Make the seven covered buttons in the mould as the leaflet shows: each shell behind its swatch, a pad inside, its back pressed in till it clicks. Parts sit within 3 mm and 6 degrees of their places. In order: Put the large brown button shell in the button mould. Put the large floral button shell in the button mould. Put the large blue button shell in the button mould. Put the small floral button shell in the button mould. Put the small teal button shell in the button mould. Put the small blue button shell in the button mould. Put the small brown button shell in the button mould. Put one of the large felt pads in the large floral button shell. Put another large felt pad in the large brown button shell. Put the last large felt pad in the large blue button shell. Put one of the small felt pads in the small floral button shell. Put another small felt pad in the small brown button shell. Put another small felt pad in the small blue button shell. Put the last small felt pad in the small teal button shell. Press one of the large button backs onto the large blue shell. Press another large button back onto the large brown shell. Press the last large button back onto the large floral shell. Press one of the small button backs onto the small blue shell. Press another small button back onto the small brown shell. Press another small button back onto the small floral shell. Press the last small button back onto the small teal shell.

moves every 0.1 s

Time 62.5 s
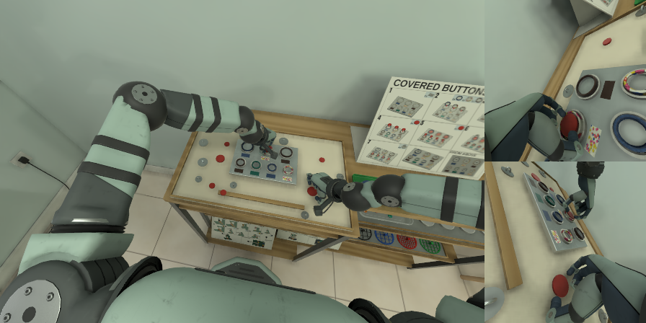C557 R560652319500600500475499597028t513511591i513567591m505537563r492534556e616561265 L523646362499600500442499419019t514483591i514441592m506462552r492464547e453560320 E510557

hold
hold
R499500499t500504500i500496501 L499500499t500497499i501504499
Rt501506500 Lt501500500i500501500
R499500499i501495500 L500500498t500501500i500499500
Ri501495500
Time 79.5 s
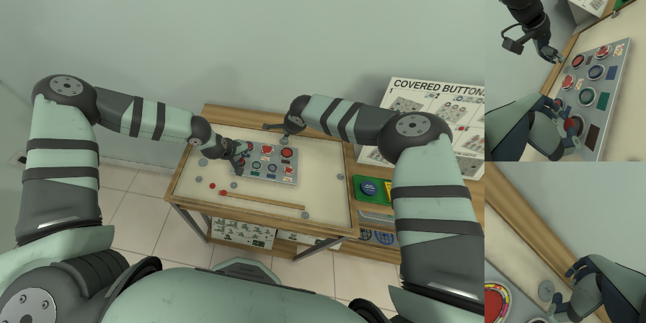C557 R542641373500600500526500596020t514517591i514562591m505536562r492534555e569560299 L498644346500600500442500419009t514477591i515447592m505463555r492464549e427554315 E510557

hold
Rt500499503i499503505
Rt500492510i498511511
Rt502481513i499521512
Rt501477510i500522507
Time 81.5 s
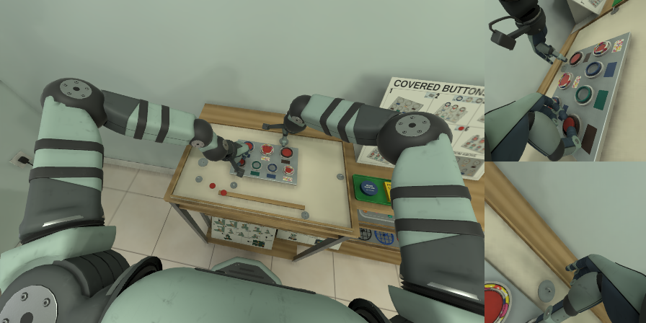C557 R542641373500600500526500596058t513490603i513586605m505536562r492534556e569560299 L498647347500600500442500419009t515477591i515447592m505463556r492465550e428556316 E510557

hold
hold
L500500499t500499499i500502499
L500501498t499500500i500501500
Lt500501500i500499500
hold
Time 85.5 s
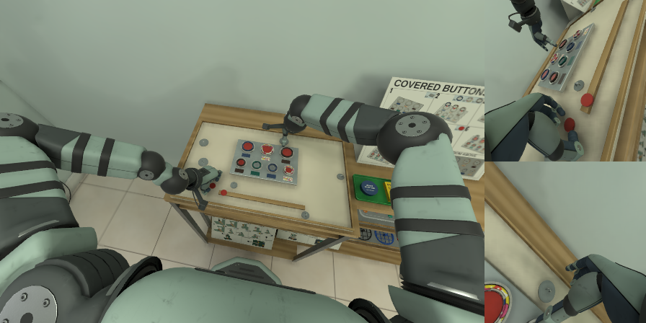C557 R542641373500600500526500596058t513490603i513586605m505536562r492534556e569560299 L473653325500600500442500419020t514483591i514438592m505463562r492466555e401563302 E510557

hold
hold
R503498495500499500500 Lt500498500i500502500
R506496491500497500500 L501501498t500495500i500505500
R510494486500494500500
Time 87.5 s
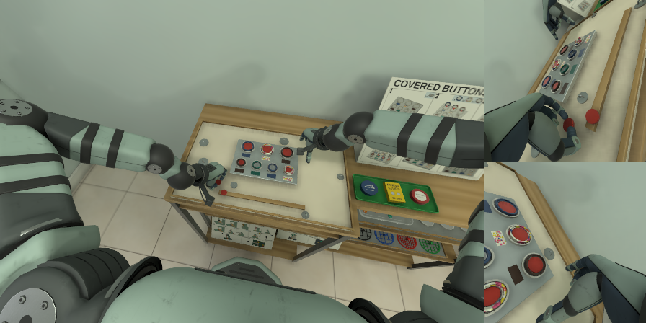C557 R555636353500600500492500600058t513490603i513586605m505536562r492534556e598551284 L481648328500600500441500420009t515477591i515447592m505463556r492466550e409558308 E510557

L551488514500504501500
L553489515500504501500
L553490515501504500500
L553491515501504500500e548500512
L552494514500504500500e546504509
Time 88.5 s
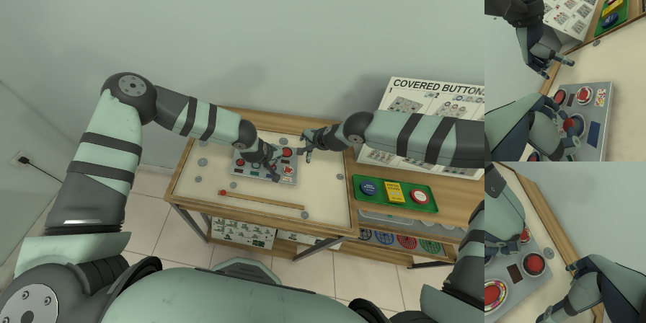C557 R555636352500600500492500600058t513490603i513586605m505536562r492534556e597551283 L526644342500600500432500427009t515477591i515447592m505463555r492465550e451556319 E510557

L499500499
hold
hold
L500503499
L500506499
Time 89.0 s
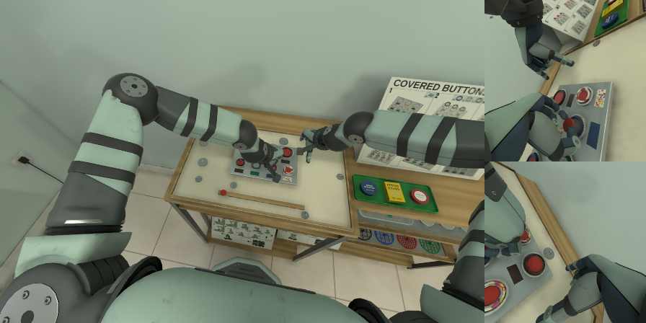C557 R555636352500600500492500600058t513490603i513586605m505536562r492534556e597551283 L526644342500600500432500427009t515477591i515447592m505463555r492465550e452556319 E510557

L500507499
L499505499
L499503499
hold
hold
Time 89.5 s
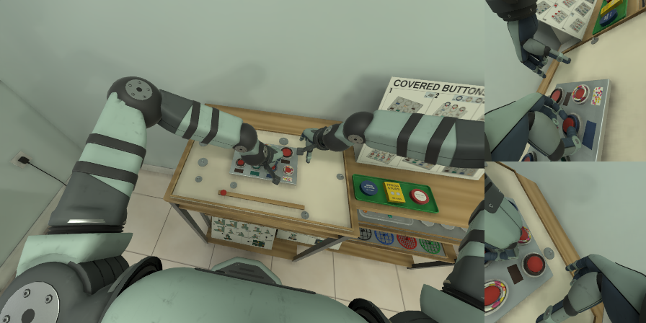C557 R555636352500600500492500600058t513490603i513586605m505536562r492534556e598551283 L527647342500600501432501427009t515477591i515447592m505463555r492465550e453558319 E510557

L500501499t499499499i500502499
Lt500501500i500501500
Li500499500
Lt500501500
L500499498t500502500i500498500
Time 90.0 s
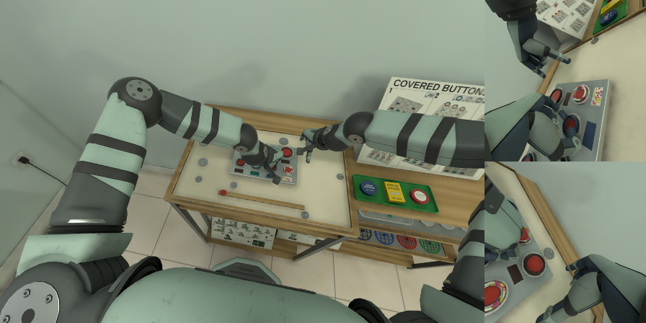C557 R555636352500600500492500600058t513490603i513586605m505536562r492534556e598551283 L527647342500600501432501427010t515477591i515447591m505463555r492465550e453558319 E510557

L500498498i500497500
L500496499t500506500i499493500
L499495499t499506500i499492500m500500503r500501503
L499493499t499503500i499494500m500500505r500501504
L498492499500501500500m500500505r500501504
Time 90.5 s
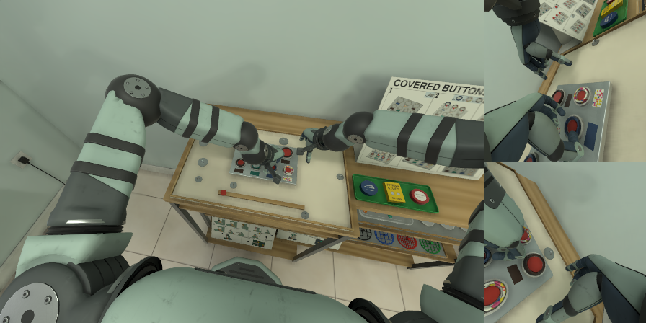C557 R555636352500600500492500600058t513490603i513586605m505536562r492534556e598551283 L527645341500600500432501427020t514484591i514438592m505463559r492466553e453557319 E510557

L492493496500505500500m500500504r500500503
L484497490500509500500
L472500484500516500500
L462500479500522500500m500500501e451501496
L456500476500526499500
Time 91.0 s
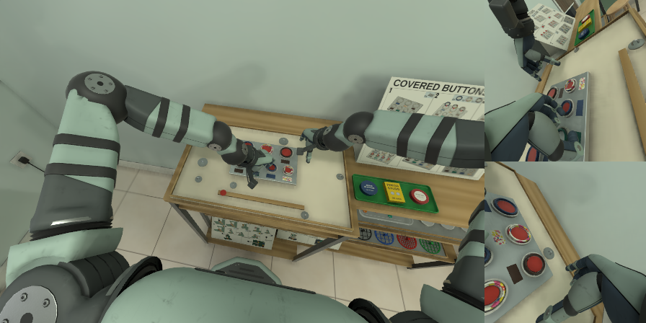C557 R555636352500600500492500600058t513490603i513586605m505536562r492534556e597551283 L514644334500600501415500447020t514483591i514438591m505463562r492466555e438555318 E510557

L456501475500526499500
L456501475500526500500
L457502476500527500500
L458503476500527500500
L460504477500525500500
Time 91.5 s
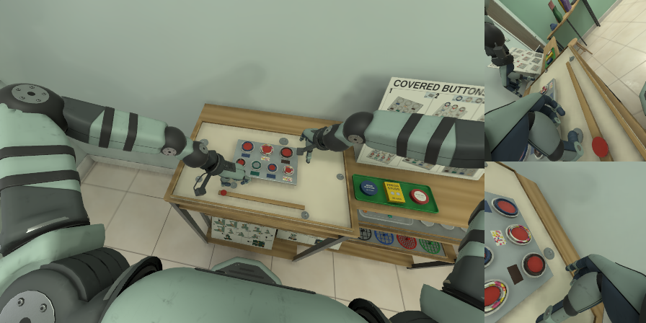C557 R555636352500600500492500600058t513490603i513586605m505536562r492534556e598551283 L492646322500600500400500493020t514483591i514438591m505463562r492466555e414555310 E510557

L468505482500520500500e477504487
L478506487500514500500
L489504493
L497501497500502501500
hold
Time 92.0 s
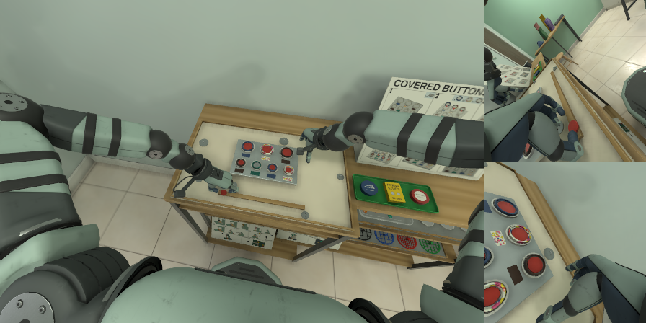C557 R555636352500600500492500600058t513490603i513586605m505536562r492534556e598551283 L484648318500600500400500510020t514483591i514438591m505463562r492466555e407556306 E510557

hold
L500503501t500499500
L499507502i500501500
L500509501
L500507500
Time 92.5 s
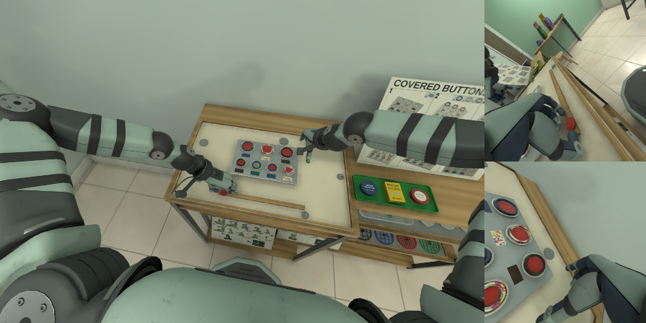C557 R555636352500600500492500600058t513490603i513586605m505536562r492534556e598551283 L484650318500600500400500509019t514482591i514439591m505463562r492466555e408557307 E510557

hold
hold
hold
L501500498t500497500i500503500
L501501498t501496500i501505500
hold
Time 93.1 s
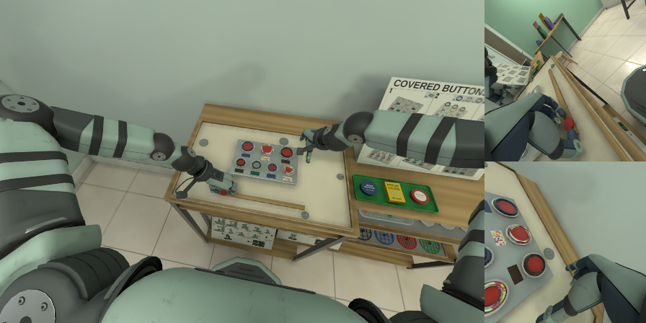C557 R555636352500600500492500600058t513490603i513586605m505536562r492534556e598551283 L484651318500600500400500509014t514480591i514442591m505463562r492466555e408558307 E510557

Lt501497500i501505500
Lt500498500i500505500
Lt500498500i500505500
Lt500497500i500505500
Lt500501499i500501499
Lt500498498i501503498m500500499
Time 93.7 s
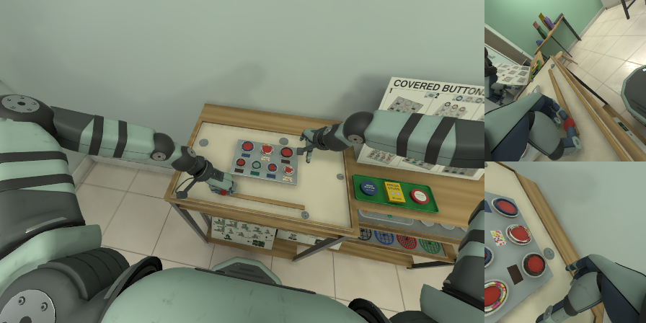C557 R555636352500600500492500600058t513490603i513586605m505536562r492534556e598551283 L484651318500600500400500509010t514477591i515447592m505463562r492466555e408558307 E510557

Lt500497498i501503498m500500497r500500498
Lt500495499i500504499
L500499498t500495498i500505498m500500497r500500497
L500496498t500495498i501506498m500500497
L501493500t501493497i502508497r500500498
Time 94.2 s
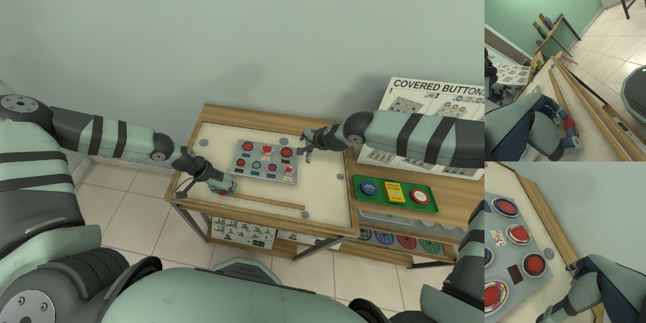C557 R555636352500600500492500600058t513490603i513586605m505536562r492534555e598551283 L484651318500600500400500509009t514477591i515447592m505463558r492466552e408557307 E510557

L506490505500497500500m500500497r500500498
L513489511500493500500
L523489520500488500500m500500498r500500498
L531490527500484500500m500500498r500500498
L536491531500482500500
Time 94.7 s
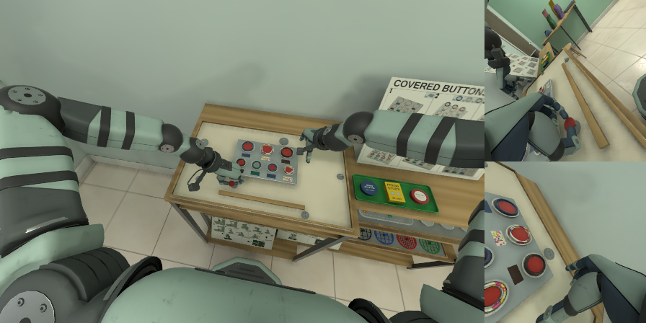C557 R555636352500600500492500600058t513490603i513586605m505536562r492534556e598551283 L493646326500600500400500493009t515477591i516448592m505463555r492466549e415555310 E510557

L536492532500481500500
L536494532500481500500m500499498r500499499
L534496530500482500500e534506513
L527499524501486500500
L517502515501490500500
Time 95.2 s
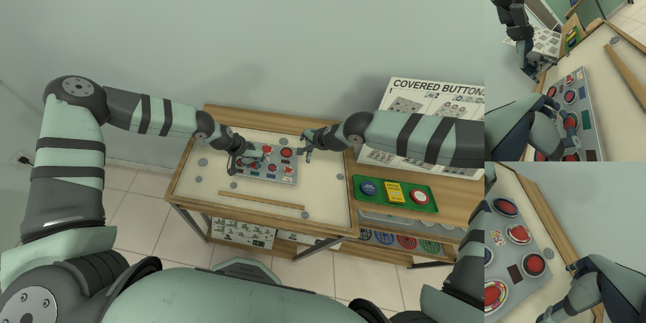C557 R555636352500600500492500600058t513490603i513586605m505536562r492534556e597551283 L510643342500600499407500463009t515477591i516448592m505462552r492465548e431556317 E510557

L508502507r500499499
hold
L499499500
hold
hold
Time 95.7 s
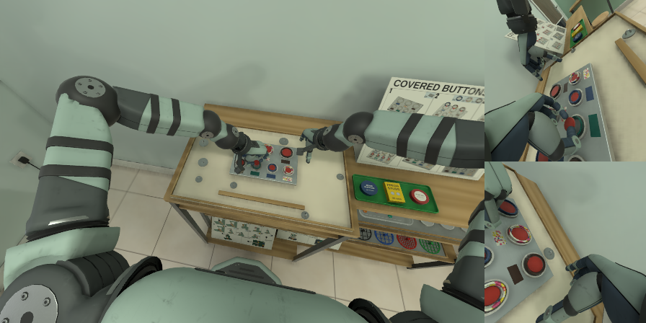C557 R555636352500600500492500600058t513490603i513586605m505536562r492534556e598551283 L512644344500600500409500459009t515477591i516448592m505462552r492464547e434556318 E510557

L500502499
L500506499
L500507499
L499506499
hold
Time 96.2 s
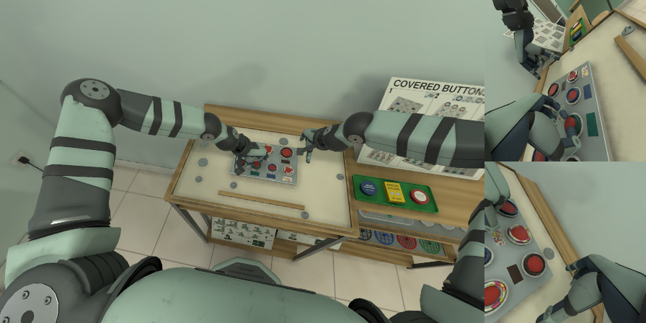C557 R555636352500600500492500600058t513490603i513586605m505536562r492534556e598551283 L512647344500600500409500459009t515477591i516448592m505462552r492464547e434558318 E510557

hold
L500499499
hold
Lt501495498i500506497
L500500499t500498499i500502499
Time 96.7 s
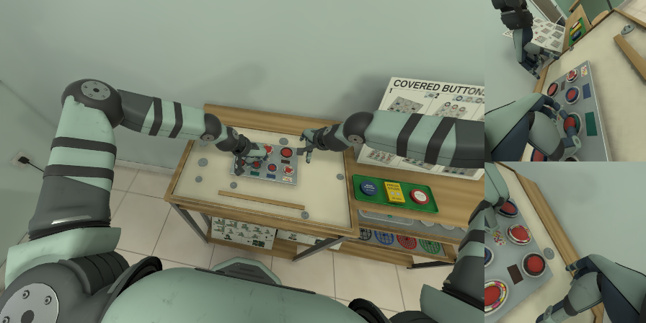C557 R555636352500600500492500600058t513490603i513586605m505536562r492534556e598551283 L512647344500600500409500459009t515477591i515448592m505462552r492464547e434558318 E510557

L501500498t500501500i500499500
hold
Li500499500
L499499499t500502500i500498500
L499497499t499504500i500496500
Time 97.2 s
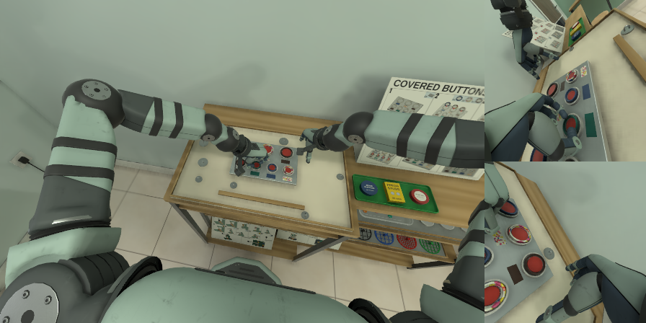C557 R555636352500600500492500600058t513490603i513586605m505536562r492534556e598551283 L512647344500600500409500459012t515478591i516446592m505462552r492464547e434558318 E510557

L499496499t499507501i499491500m500501503r500501502
L500495499t499505500m500501506r500501504
L500493499t499502499i498495499m500502506r500501504
L498492499500499500500m500500506r500501505
L491494500500497500500i499500500m500500504r500501504
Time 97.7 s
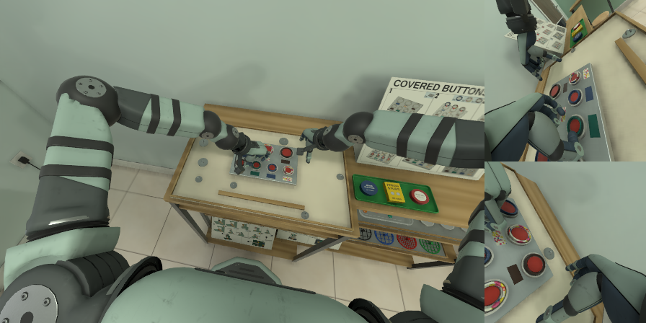C557 R555636352500600500492500600058t513490603i513586605m505536562r492534556e598551283 L512644344500600500409500458020t514483590i514438591m505464560r492466552e434556317 E510557

L482496501500495500500m500499503r500501504
L468498503500491500500m500500502
L457498504500487500500
L450498505500485500500e460502485
L449498505500485500500
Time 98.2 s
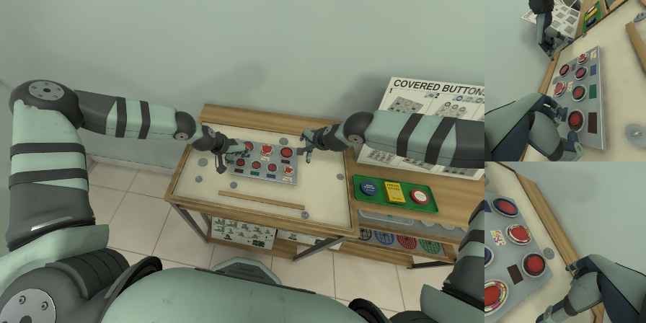C557 R555636352500600500492500600058t513490603i513586605m505536562r492534556e598551283 L492643346500600500420500441020t513483590i514438592m505464562r492466555e420555313 E510557

L450499505500485500500
L450499505500485500500
L451500505500485500500
L454501505500486500500
L463503504500489500500
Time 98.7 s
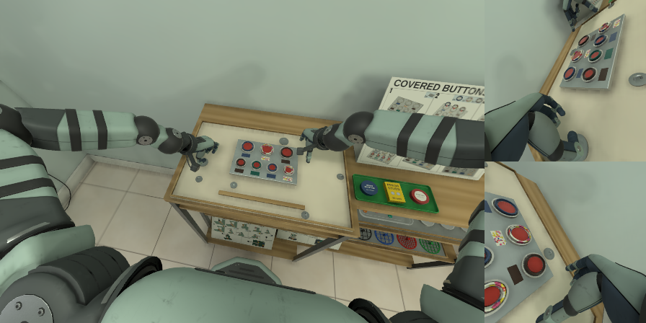C557 R555636352500600500492500600058t513490603i513586605m505536562r492534556e598551283 L467643349500600500438500422020t513483590i514438592m505464562r492466555e401556301 E510557

L475504502500492500500
L488502501
hold
L501499500500500501500
L501499499
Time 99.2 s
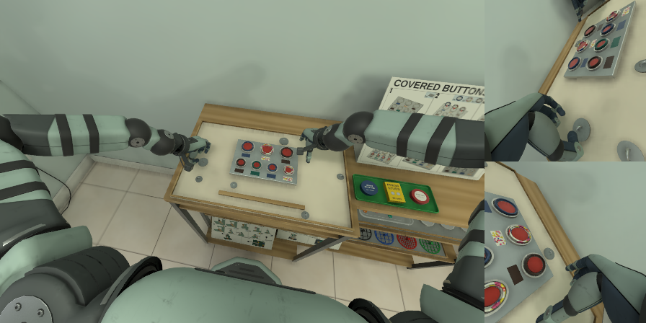C557 R555636352500600500492500600058t513490603i513586605m505536562r492534556e598551283 L462644350500600500442500419020t513483590i514438592m505464562r492466555e398557298 E510557

hold
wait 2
Lt500500501i500499501
Lt501504507i499494508
Lt501514513i498484513
Lt501523512i499479510
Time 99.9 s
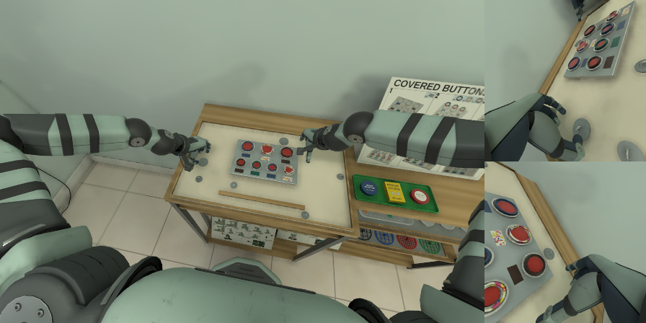C557 R555636352500600500492500600058t513490603i513586605m505536562r492534556e598551283 L462644350500600500442500419034t514492600i512426603m505464562r492466555e398557298 E510557

Lt501523506i501483504
Lt498514501i501489500
Lt498506499
hold
hold
L500500499t500493501i500503501
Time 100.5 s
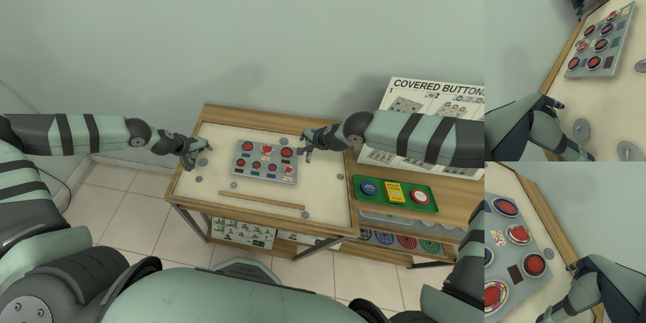C557 R555636352500600500492500600058t513490603i513586605m505536562r492534556e598551283 L462644350500600500442500419060t513510603i513413604m505464562r492466555e398557298 E510557

Lt500489501i500506501
L500501499t500489501i500509501
L500501499t500490500i500510500
Lt500490500i500506499
L500500499t500489500
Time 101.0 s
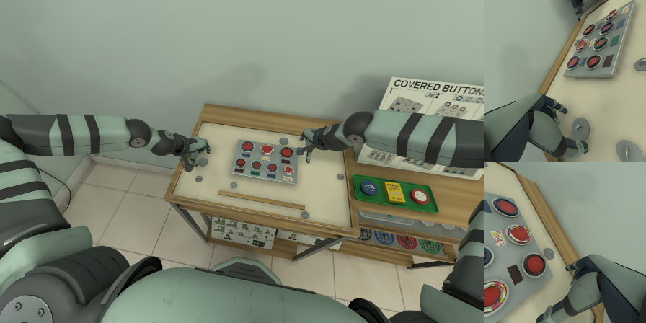C557 R555636352500600500492500600058t513490603i513586605m505536562r492534556e598551283 L462645350500600500442500419036t513494605i513427606m505464562r492466555e398557299 E510557

L500501498t500488500i500503499
Lt500489500i500507500
L500500499t500491500i500510500
L500500499t500491500i500511500
L500501499t500492500i500511500
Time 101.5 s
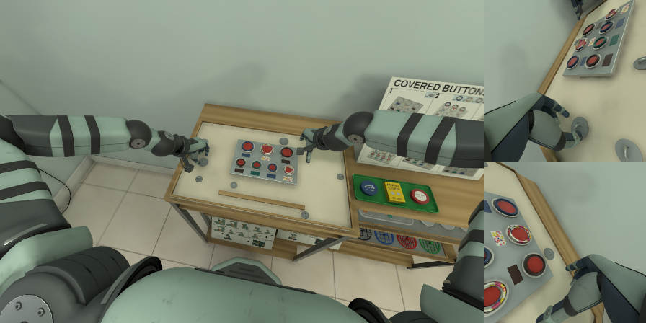C557 R555636352500600500492500600058t513490603i513586605m505536562r492534555e598551283 L462646350500600500442500419016t513479605i513438606m505464562r492466555e398558299 E510557

Lt500497500i500506500
L500501499t500497500i500507500
L500501498t500498499i500505499
L500503498t500493498i501509498m500500498r500500498
L500504499t500499499i500503499m500499500r500499500
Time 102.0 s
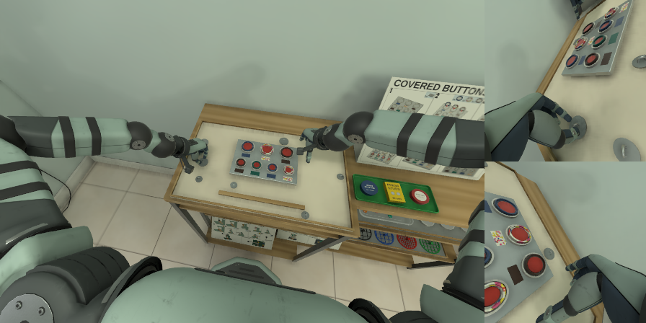C557 R555636352500600500492500600058t513490603i513586605m505536562r492534556e598551283 L462647350500600500442500419006t513474604i513447605m505464562r492466555e398558299 E510557

L500504499t500497499i500505499m500500499r500500499e501505502
L501503499t500494498i501506498m500500498r500500498e501505502
Lt500492498i501508498
Lt499504501i499495501m500500502r500500501
Li499492502m500500502
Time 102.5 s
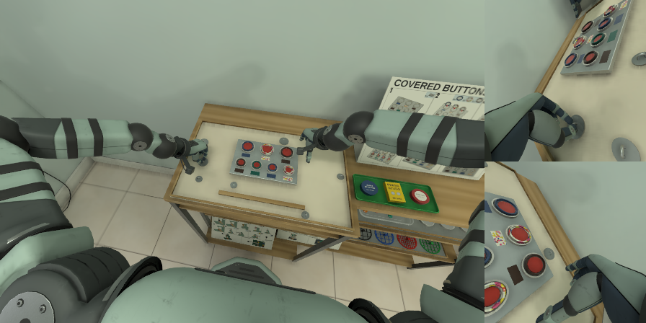C557 R555635352500600500492500600058t513490603i513586605m505536562r492534556e598551283 L462648350500600500442500419000t513470603i513452604m505464561r492466554e398560299 E510557

Lt500508502i499492502
R500500500t500501500i500498500 Lt500502501i500499501m500500501
R498500503500501500500t500504501i500495500 L500500499t500496501i500503501
R496501506500502500500t500508501i500492500 Li500505500
R492503512500504500500t500510501i500493499 Lt500495500i500506500
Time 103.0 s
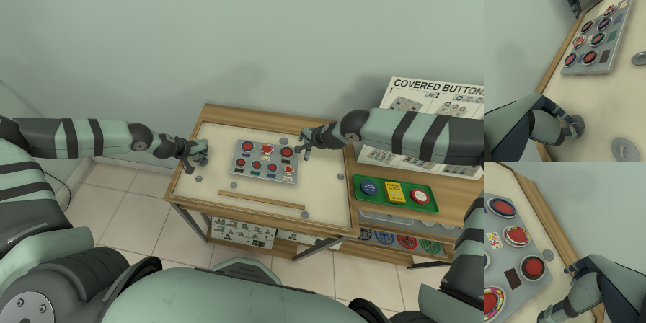C557 R554636355500600500494500600048t513496604i513577607m505536562r492534556e596551285 L462649350500600500442500419002t512471605i513450606m505464563r492466555e398560299 E510557

R488504517500505500500t500511500 Lt500494500i501507500
R486505519500506500500t500511500i500495499 Lt500495500i501506500
R486505520500506500500t500511500i500493500 Lt500495500i501505499
R487505520501506500500t500511500i500490500 Lt500497499i500505499
R488506519501507500500t500510500i500489500 Lt501493497i501508497m500500498r500500499
